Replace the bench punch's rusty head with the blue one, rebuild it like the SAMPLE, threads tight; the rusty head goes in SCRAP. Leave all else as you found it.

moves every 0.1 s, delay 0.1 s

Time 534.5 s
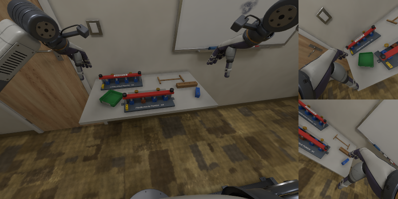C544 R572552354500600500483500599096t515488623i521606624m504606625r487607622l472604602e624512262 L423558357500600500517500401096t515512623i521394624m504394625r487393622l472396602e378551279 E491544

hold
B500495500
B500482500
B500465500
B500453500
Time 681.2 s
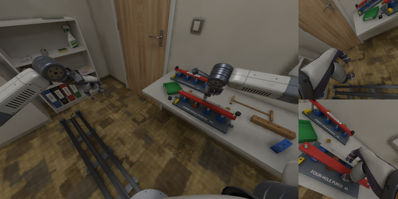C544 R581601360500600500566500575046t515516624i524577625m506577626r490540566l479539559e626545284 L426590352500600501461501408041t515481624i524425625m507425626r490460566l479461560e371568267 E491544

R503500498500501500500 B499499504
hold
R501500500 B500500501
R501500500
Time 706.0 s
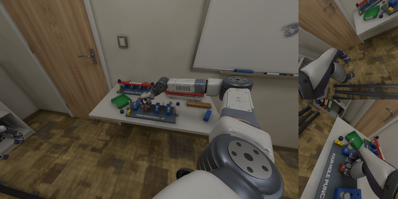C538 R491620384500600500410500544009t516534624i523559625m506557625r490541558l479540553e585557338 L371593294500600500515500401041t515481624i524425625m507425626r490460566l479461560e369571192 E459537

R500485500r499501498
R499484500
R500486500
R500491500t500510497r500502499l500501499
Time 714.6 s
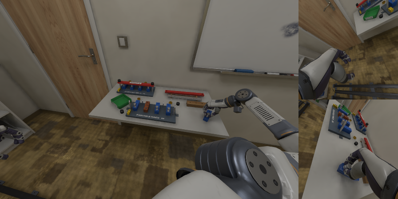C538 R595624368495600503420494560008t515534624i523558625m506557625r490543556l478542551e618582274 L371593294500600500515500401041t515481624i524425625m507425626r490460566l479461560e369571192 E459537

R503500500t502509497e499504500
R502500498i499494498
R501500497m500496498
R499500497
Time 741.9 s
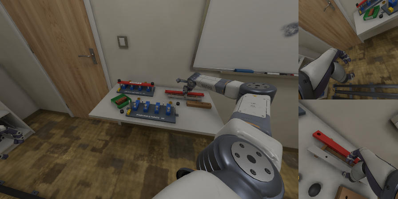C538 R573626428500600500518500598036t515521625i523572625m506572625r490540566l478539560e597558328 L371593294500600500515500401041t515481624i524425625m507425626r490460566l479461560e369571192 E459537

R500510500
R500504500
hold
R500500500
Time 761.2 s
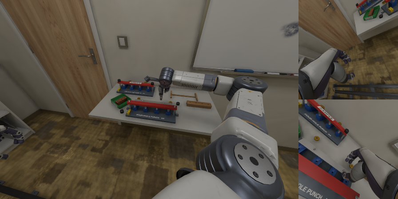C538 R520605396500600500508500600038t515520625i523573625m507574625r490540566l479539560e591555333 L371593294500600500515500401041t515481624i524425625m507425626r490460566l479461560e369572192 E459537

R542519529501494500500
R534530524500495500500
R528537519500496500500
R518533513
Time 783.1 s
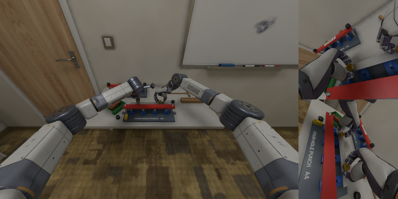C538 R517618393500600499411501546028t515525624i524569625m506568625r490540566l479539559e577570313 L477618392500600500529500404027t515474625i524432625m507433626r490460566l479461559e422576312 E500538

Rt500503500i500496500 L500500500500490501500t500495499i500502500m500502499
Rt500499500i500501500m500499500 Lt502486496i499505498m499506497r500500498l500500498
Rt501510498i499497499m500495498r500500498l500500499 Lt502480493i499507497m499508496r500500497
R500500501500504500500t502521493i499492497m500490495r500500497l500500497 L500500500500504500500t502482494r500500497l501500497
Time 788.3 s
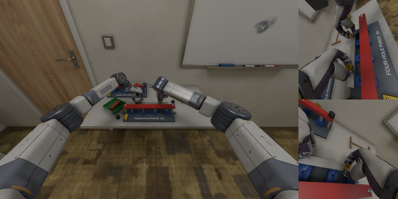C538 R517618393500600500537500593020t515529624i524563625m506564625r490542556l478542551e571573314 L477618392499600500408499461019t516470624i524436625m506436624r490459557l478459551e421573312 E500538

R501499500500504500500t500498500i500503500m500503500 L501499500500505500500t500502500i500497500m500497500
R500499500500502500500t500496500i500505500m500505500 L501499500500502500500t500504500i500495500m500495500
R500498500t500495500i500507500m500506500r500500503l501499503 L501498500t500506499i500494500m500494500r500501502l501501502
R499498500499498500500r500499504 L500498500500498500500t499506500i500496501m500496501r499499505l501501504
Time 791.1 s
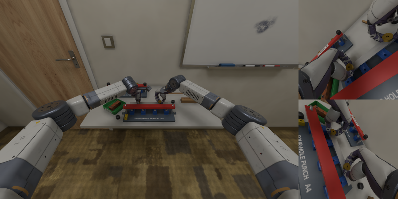C538 R517618392501600500441501581019t515529623i523564625m506563624r490540560l479539554e583576310 L477618392499600500483500401019t516470624i524437625m506436625r491460561l479460555e413570310 E500538

R500500500500544500500t503525491i498487496m500487495r500501498 L500500500500544500500t500484495i499510497m500509497r499499497l500500498
R499500501500543500500i498486496l500501499 L499500500500543500500t500481494i499511497
R499500501500543500500i498487496r500501499l500501499 L499500500499543500500t500479493i499511496m500510496l500499499
R500500500499544500500 L500500500500543500500t500480493m500510496r500499499l500499499
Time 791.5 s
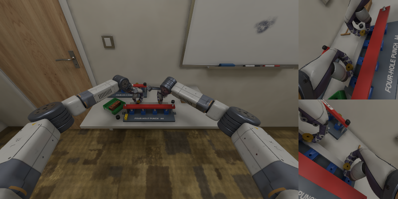C538 R517619392500600500499500600019t514529624i524563625m506563624r490541557l479540552e578577311 L477619392499600500429499429019t516471624i524438625m506436625r490459557l479460552e412571309 E500538

R500500500499539499500t503515496i499493498m500493498e466493509 L500500500500538499500t500489497i499507498m500506498
R500500500500523499500t501503500i500499500m500499500 L500500500500523499500t500498500i499501500m500501500r500500501l500501500
R500499500500509499500t500498500i500502500m500502500r500499501l500499501 L500500500500510500500t500502500i500498500m500498500r500501501
R500499500499503500500t500497500i500504500m500503500 L500499500t500503500i500496500m500496500
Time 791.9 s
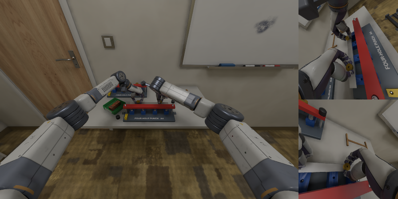C539 R517618392500600501547499588020t514528624i524563625m507563625r490541557l479541551e567575314 L477618392501600500404500471020t516472624i524438625m506436625r490459557l478459552e424572313 E500538

R500499500t501495500i500507500m500506500r500499502l500500501 L500499500t500506500i500491500m500493500r500500501l501500502
R500498500t501495500m500506500r500500504l500500503 L500498500t499506500r500501503
R500499500500493500500t501497500r500499504l500499503 L500498500500493501500t499503500i499496500m500497500r500500506l501501505
R500499500500477500500l500500502 L500499500500477501500r500500505l500501503e473502493
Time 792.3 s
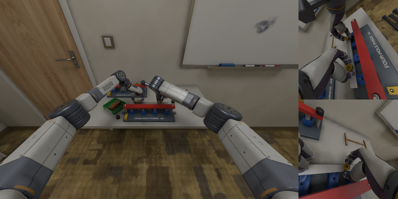C539 R517618393500600500549500587031t514523624i524570625m507569625r491540559l478540553e566575314 L477618392500600500404500474033t516477624i524429625m506429625r490460559l479460553e425571313 E500538

R501500499500463500500r500500502l501499503 L500500500501463500500r500500504
R501500499500458500500r500500502 L500500499501458499500l500500502
R501501500500457500500i499500500l501499503e528500492 L501500499500458499500r500500502e477490494
R500501500500457500500r500500502l500500502 L501500500500458499500
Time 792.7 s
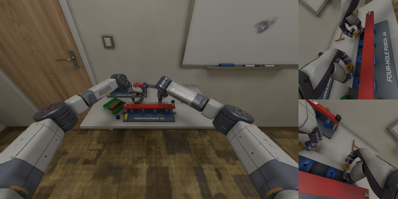C538 R517618392501600500508500600034t514522624i524571625m507571625r491540563l479539557e577576312 L477618392499600500424499436034t515478624i523429625m506429625r490460564l478461557e413571310 E500538

R500500501500457501500 L500501501500457500500l500500502
R500501500499458501500 L500501500500457500500
R501501501500458501500r499501501 L501501500500457500500
R501501500500458500500l500500501 L500501501500457500500
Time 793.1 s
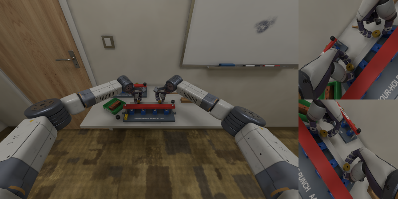C538 R517618392501600499450501587034t515522624i523571625m507571625r491540565l479539559e583576310 L477618392499600500473500404034t515478624i523429625m506429625r490460566l478461559e412567310 E500538

R500501500500458500500t500504500i500496500m500495500 L500500501500458500500t500496500i500505500m500504500e528497509
R499501500500457500500 L500500500500457500500
R499501500501464500500t500504500i500496500m500495500 L500500500500464500500i500505500m500504500
R499500500501479500500t500504500i500496500m500496500 L501501500500479500500t500497500i500504500m500504500
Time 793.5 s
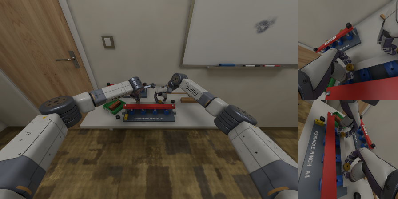C538 R517618392500600499410501544028t515525624i523568625m507567625r490540566l479539560e575575312 L477618392500600500532500405028t515475624i523432625m506432625r490460566l478461560e422566313 E500538

R501500500500492500500i500496500 Lt500497500m500504500
Rt500501500i500499500m500499500 Lt500497500i501500500
Rt501510498i500496499m499495498r500500499l500501498 L500500499500500500500t500499500i500501500m501500500
Rt502519494i499491497m499491496r500500497l501500497 Lt500493498i499506498m500504498r500500499l501500499
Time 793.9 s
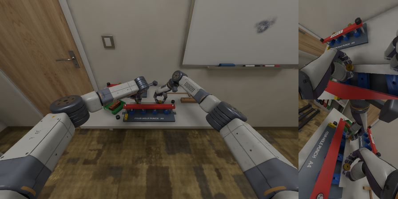C538 R517618392500600500403500525023t515527624i523565625m507565625r490540566l479539560e569574314 L477618392500600500549500413023t515473624i524435626m506435625r490460566l478461560e427567314 E500538

R500500500t502523492i499489496m499489495l501500497 Lt501484495i498511497m500508496r500500497l501500497
R500500500500507500500i498489496r500500497l501501497 L500500500500507500500t501482494i498511496m499510496
R500499500500524500500t502521493i498488496m500489496r500500497l501501497 L500500500500523500500t502482495i498511497r500500497l501500497e479497496
R500499500500539500500t502517495i498490498m500491498 L500500500499538500500m500510497r500500497l501499497
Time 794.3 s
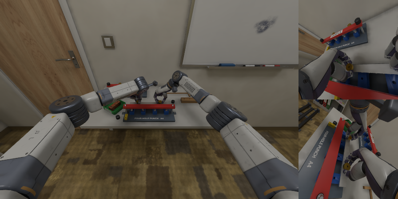C539 R517619392500600499404500529019t515530624i524564625m506563624r490540563l479539556e570574313 L477619392500600500546500411020t515470623i524436625m506436624r490460563l479461557e426567314 E500538

R500500499501544500500m500492497r500501497l500500498 L500500499499545500500t502481494i499511497m500509497r500500497
R499500499501545500500t502519494i498489497m500491496l500500498 L500500499500545500500t502477492i498513496m500511496r500500497l500500498
R499500500500544500500 L500500500500544499500t501476491i498514495m500512495r500500497l500500498
R500500500500543501500t503518495i499490497m500492497r500501497l500501498 L500500500500543499500t501477492l500500498e486499495
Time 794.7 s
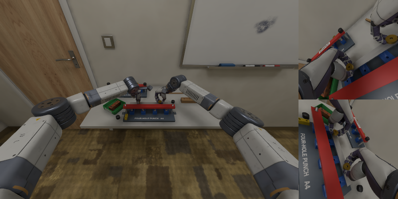C539 R517618392501600500435500576019t514530624i524564625m506563625r490541559l479540553e582577310 L477619392499600500491500400019t516470624i524436625m506436625r491460560l479460554e414567311 E500538

R500500500500542501500t503516495i499492497 L500500500500542499500t501479493i498513496m500511496r499499498l500499498
R500500500500542500500t503515496m500493498 L500500500500541500500t501480493i498512496m500510496
R500500500499542500500t503513497i498493498m500494498r500501499l500501499 L500500500500541500500t501481494i498511497m500509497l500499499
R500500500499543500500t503513496 L500500499500543500500t501483495i498510497m500508497r500499499l500499499
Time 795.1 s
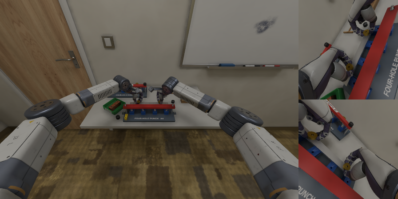C538 R517619392500600500489500599019t514529624i524564625m506563625r490542556l478541552e580576310 L477619392500600500437499423019t515470624i524437625m506437625r490459557l479460552e411568309 E500538

R500500500500544500500 L500500500500544500500t501485495i498509497m500507497
R500500500500534499500t501506499i500496499m500497499 L501501500500534500500t500493498i499504499m500504499
R500500500500518500500t499500500i501500500m500501500r500499500 L501500499501518500500t500501500i501500500m500500499r500501501l500501501
R500499500499506500500t500498500i500503500m500503500 L500500499501506500500t500502500i500497500m500497500
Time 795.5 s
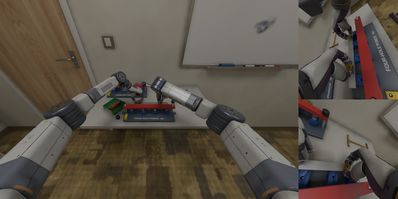C539 R517619392500600500544500590020t514529624i524564625m506563625r490542556l478542551e568576313 L477619392500600499405500468020t516471624i524437625m506437625r490459556l478459551e423571313 E500538

R500499500499502500500t500496500i500505500m500504500 L500499499500502500500t500503500i500495500m500495500
R500498500t501494500i500507500m500508500r500499502l501498502 Lt500505500i500493500m500493500r500500502l501500502
R500499500500499500500t501496500i500505500m500506500r500499506l500499503 L500498500i500495500r500500504l501501504
R500499500500488500500r500499505l500498506 L499498501500488501500m500497500r500501504l500501503
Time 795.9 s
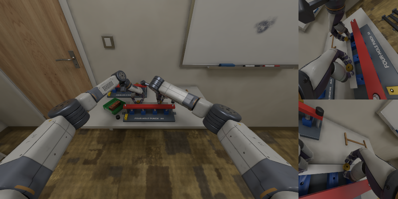C538 R517618393500600500549500587029t514524624i524569625m506568625r490541557l478541551e566576314 L477618392500600500403500474029t515475624i524432625m506431625r490460558l478460552e425570313 E500538

R500500500500472500500e526499495 L499499501500471501500r500500505e467498493
R501500499500462500500r500500502l500500502 L499500500500461500500l500500502
R500499499500459500500r500500502l501500502 L500500499501459499500r500499503
R500500499500459500500r500500502l501499502 L501500499501459499500r500500502
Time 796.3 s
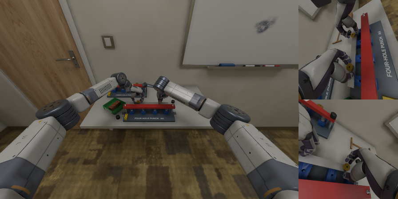C539 R517618393500600500519500598034t515522624i524572625m506571625r490540562l478539557e574576312 L477618392499600500417499444034t515478624i524429625m506428625r490460564l478461556e415569311 E500538

R500501501500459501500r500500502l501499502 L501500500500459499500l501500502
R500501501500459501500r500500502l500500502 L501501500500459499500r500500501
R501501500500459501500r500500502 L501501500500458500500l500500502e509488505
R501501500500458500500 L501501500500458500500
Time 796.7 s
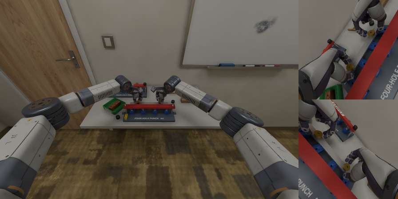C538 R517618392501600500462501592034t515522624i524572625m506571625r490540565l479539559e582577310 L477618392500600500460500408035t515478624i524429625m506428625r490460566l479461558e410565309 E500538

R501501500500458500500 L500500501500458500500l500500501
R500501501500458500500t500505500i500495500m500495500 L500501501500458500500t500496500i500505500m500504500
R499501501500458500500 L500501501500457500500
R499501500500465500500i500495500m500495500 L500501500500465500500t500496500i499505500m500504500
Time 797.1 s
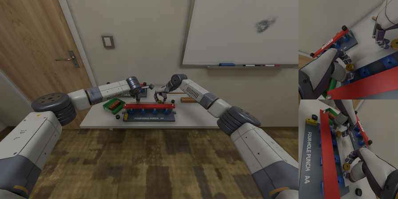C538 R517618393501600499417501555032t515523624i524571625m506570625r490540566l479539560e578576311 L477618392500600500519500402033t515477624i524430625m506429625r490460566l479461560e419563313 E500538

R499500499501480500500t500504500i500495500m500495500 L500501499500480500500t500497500i499504500m500504500
Rt500504500 Lt500497500i500503500m500504500
R501500500500499500500t501506499i499498499m500498499l500500499 Lt500497500i500501500m500504500
Rt502516495i499494497m500493496r500500497l500500497 L500500500i500503499m500501499
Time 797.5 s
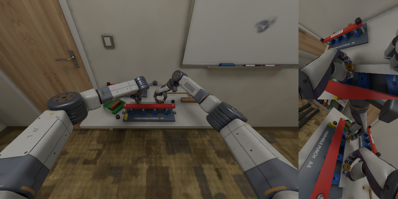C539 R517618392500600500403500526022t515527625i524565626m506565626r490540566l479539560e569574314 L477618392500600501549501413023t515473624i524435626m506435625r490460566l479461560e427563314 E500538

R500500500t503525491i498489496m500488494l501500497 Lt501487496i499508497m500505497r500500498l500500498
R500499500500509500500t502525490i498488496r500500497e512500497 L500500500499508500500t501481494i498511497m500507497r500500497l501500497e492496500
R500499500500526500500t502525490i498486496m499487495r500500497l501501497 L500500500499525500500r500500497
R500499500501539500500 L500499500500539500500t502482494i498511497m499507498r500500497l501499497
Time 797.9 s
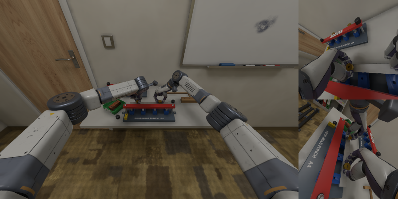C539 R517618392500600499405500530019t515530624i524564625m506564624r491540563l479539557e570574313 L477618392500600500546500411020t515471624i524436625m506436624r490460564l479461558e426563314 E500538

R499499500501544500500t502520493i498489497m500489496r500500497l500500498 L500500500500545500500t502482495r500500497
R499499500500545500500t502518494m500490497r499500497l500500498 L500500500500545499500t502480493i499513496m500508497r500500497l500500498e473501492
R500499500500543501500t502520493m500490496l500500498e507501498 L500500500500543499500t502477492i498514496m500509497r500500497l500500498
R500500500500542501500t502521493r500501498l500501498 L500500500500541499500t502478493i498513496m500508497l500500498e487501495
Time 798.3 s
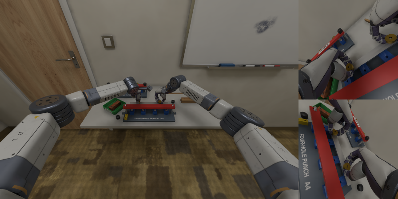C539 R517619392501600500436501577018t515530624i524564625m506564625r490540559l479540554e582576310 L477619392499600500489500401019t515471624i524436625m506437624r490460561l479460555e414564311 E500538

R500500500500541500500t502520494i498490497m500491496r500501498l500501498 L501500499500541500500t502484495i498510497m500506498r500499497l500499498
R500499501500541500500t502518494 L500500500500541500500t502485495m500505498l500499498
R500500500500541500500 L500500500500541500500t501487496i499509497m500504498
R500500500500543500500t502517495i498492498m500492497r500502499l500501499 L500500499500542500500r499499499l500499499
